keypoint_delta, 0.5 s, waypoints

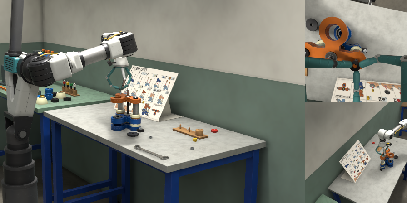R -165 471 2450, 0 100 0, -30 0 95, 18, tips 0 -16 166, 13 7 167, -12 8 167. Base. Camera 644, 0 21 98, 100 -1 0

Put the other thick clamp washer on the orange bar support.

R498510502495501514504501486t500515491i481490488m516486488 B500500500
